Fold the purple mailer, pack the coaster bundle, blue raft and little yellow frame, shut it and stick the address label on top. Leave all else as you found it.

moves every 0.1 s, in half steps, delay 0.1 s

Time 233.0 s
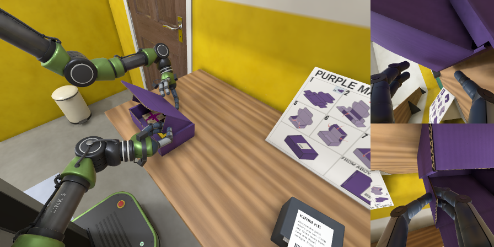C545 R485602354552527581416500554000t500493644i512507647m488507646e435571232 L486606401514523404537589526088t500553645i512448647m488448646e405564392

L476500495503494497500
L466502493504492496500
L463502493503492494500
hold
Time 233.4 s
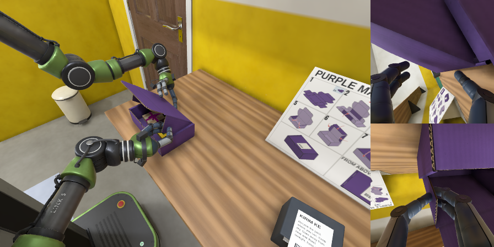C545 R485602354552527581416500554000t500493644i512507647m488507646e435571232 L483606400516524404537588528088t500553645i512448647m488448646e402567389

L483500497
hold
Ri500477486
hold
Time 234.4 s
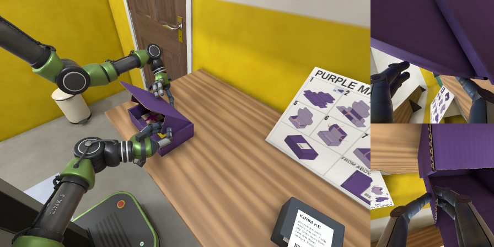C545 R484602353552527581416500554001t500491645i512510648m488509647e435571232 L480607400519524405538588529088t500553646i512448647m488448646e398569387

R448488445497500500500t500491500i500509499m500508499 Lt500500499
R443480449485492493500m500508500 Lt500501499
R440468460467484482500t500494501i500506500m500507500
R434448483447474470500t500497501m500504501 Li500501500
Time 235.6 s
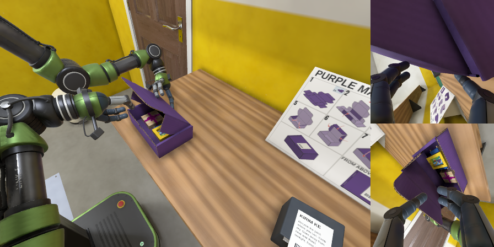C545 R456577355545567559421561492020t500481645i512518647m488519647e452573242 L480606400519524405538588529088t500553645i512448647m488448646e398569387

R480442583427464461500
R491460563447472470500
R495478535 Li500502500
R498492510
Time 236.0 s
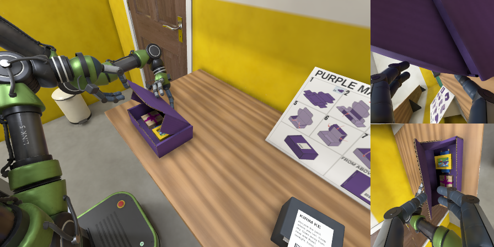C545 R453568367550576541438564455020t500481645i512518647m488519647e441579263 L480606400519524405538588529088t500553645i512448647m488448646e398569387

hold
hold
R497502497
hold
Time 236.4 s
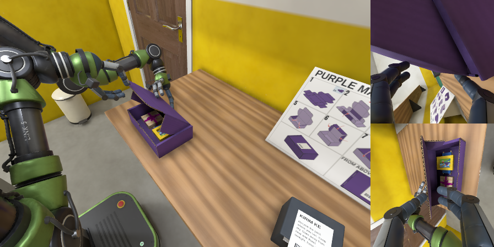C545 R453568367550577540440564453020t500481645i512518647m488519647e440579266 L480606400519524405538588529088t500553645i512448646m488448646e398569387

R497500500t500504500i500495500m500495500 Li500501500
R501492507500504500500t500505500i500494500m500494500 L497502497500500503500
R507486516500506500500t500505500 L496502496497500506500
R511494517500506500500t500505500i500494500m500494500 L494502494496500507500
R512508516t500505500i500494500m500494500 L494502494496500507500
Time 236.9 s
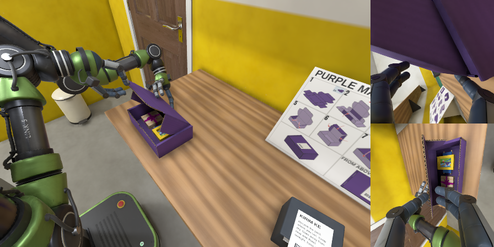C545 R453566369551577540439564453011t500485645i512513647m488514647e439580268 L480607400518524405537588529088t500553645i512448646m488448646e398569387

R514518512t500505500i500494500m500494500 L496502496496500504500
R514522509t500505500i500494500m500494500
R510518504t500505500m500495500
Rt500507497i500493497m500493497
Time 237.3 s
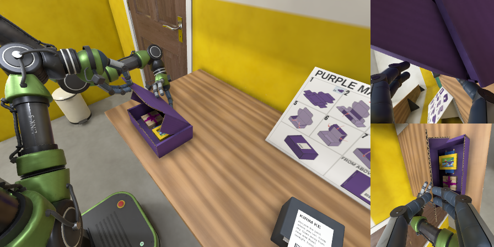C545 R456568371551577539438564454000t500491646i512507647m488508647e438580269 L479607400518521404534590526088t500553645i512448646m488448646e399569388

Rt500505498i500496498m500496498
Rt500504497 Lt500499501i500500501
R500506500
hold
R497510497 Li500499500
R493516496
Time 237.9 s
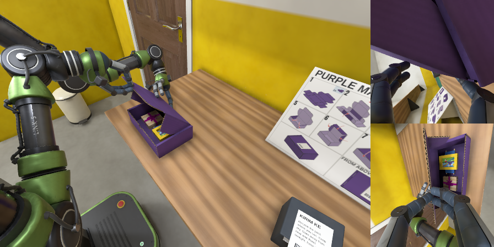C545 R457569372551577539438564454000t500493644i512505646m488505646e438580269 L479607400518521404534590526088t500553646i512449647m488448646e399568388

R490524493501500499500
R485530490
R482536487502500496500 L499500496
R481544485503500494500
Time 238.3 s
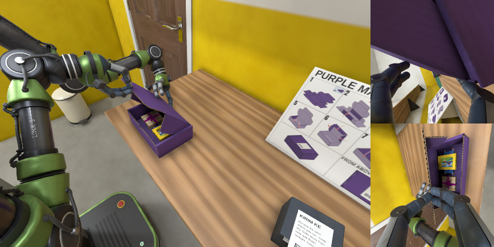C545 R455571371552576539439565455000t500493644i512505646m488505646e439580267 L479607400518521404534590526088t500553646i512448647m488448646e399568388

R482550487503500494500 Lt500499500
R482554487503500494500 L499500496500500500500
R483556488503500494500 L496502496501500499500
R486560491504500493500 L494502494501500499500
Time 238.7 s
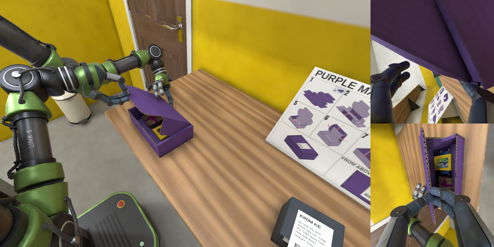C545 R452576368554574541441568456000t500493644i512505646m488506646e441579263 L480606400518522404535590527090t500555646i512448647m488448646e399568388

R490564493504500493500 L493502493503502497500t500497500
R494566497504500493500 L492502491503502497500t500496500
R500566500504500493500t500502500i500495498m500495498 L490504490503502497500
R503566503504500493500 L489506491502502496500t500493501
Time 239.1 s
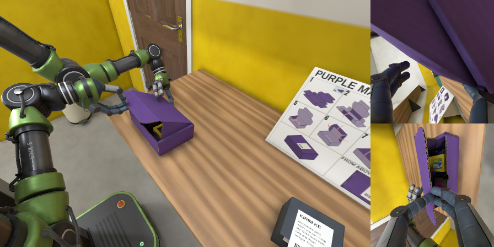C545 R450585366557570543443571458000t500494643i512507647m488507647e444579259 L480606400519524405537588529092t500558645i512448647m488448646e398569387

R506564506504500493500 L488506490502502496500t500491501
R510564507504500493500 L486504488503504497500t500490501
R512560510504500493500 L488502490503504497500t500490501
R517556512 L490500490504504496500t500492501
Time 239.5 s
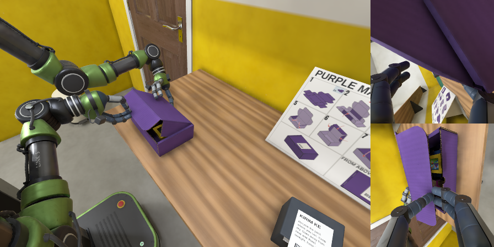C545 R450594367559567545446574460000t500494643i512507647m488507647e445578257 L479607399519526405541586531090t500555645i512448647m488448646e397570386

R515546510504500496500t500503500m500497499 L492500491503502494500t500492501
Rt500503499m500497499
R504516502501500499500t500502500i500498499m500498499
Rt500502499i500497499m500497499
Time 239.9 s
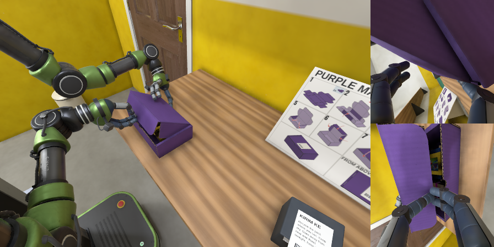C545 R453601369561564546448576462000t500496644i512504646m488505646e444578257 L478607399518528406544584533087t500552646i512448647m488448646e395571385

Rt500503499i500496499m500496499
Ri500495498m500496498 Lt500496500
Rt500504498m500495498
R499504499t500505498i500494498m500494498 L496500496501500499500
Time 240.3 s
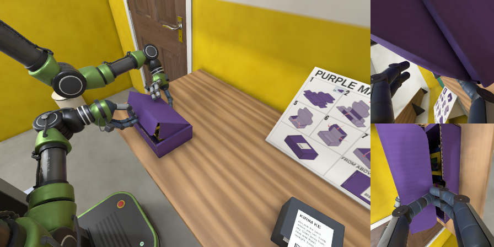C545 R453602369561564546448577462000t500496643i512504646m488504646e444578257 L478607399518527406544583533086t500551646i512448647m488448646e395571385

R503514500t500506497i500494497m500494497 L492502491507500490500t500497500
R506526500t500507497i500493497m500493497 L488504487515500481500
R507534502500498500500 L483508485521500472500t500498501
R507534502t500508496i500492496m500493496 L482510484525500465500
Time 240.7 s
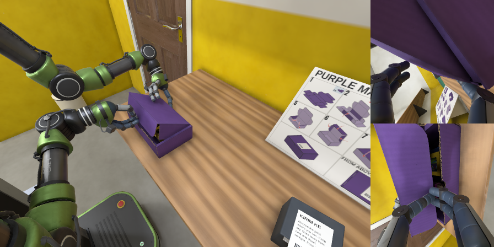C545 R454604369561564546448577462000t500497643i512503646m488503645e444578257 L477607398520531407549579537086t500551645i512448647m488448646e393572383

R503526500t500508496m500492496 L482514484528500463500t500498501
R500516500t500508496i500491496m500491496 L482516484528500463500
L486514488521500472500t500499500
Rt500503499i500495498m500495498 Lt500500499
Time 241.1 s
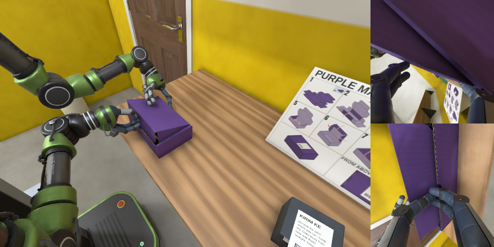C545 R454608370561565546449576461000t500498642i512503646m488504645e444578256 L475609396527539412563562547086t500551646i512448647m488448646e386576376

Rt500499501i500498499m500498499 Lt500501499
L494508494
R500500500t500499501i500496499m500497499 Lt500501500
Rt500500501i500495498m500495498 Lt500501500
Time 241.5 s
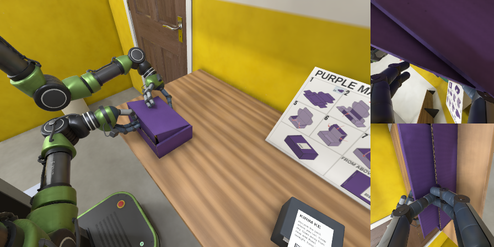C545 R454608369561565546448576461000t500499642i512505646m488505646e444578257 L475609396529541413565558549087t500552645i512448647m488448646e384577374

Rt500501500i500494498 Lt500501500
Rt500502499i500493497m500494497 Lt500501500
Rt500503499m500493498 Li500501500
Rt500503498i500492496m500492497
